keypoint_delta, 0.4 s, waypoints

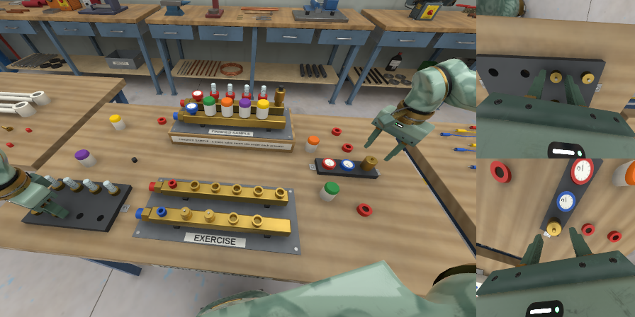R 422 398 368, -1 100 0, -56 0 83, 52. L -495 466 206, -1 100 0, -96 -1 28, 37. Base. Head -14 50. Camera 1381, 0 77 64, 100 0 0

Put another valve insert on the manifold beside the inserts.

R500500500500500500500500499 L500503499536500490465499511 B500500500
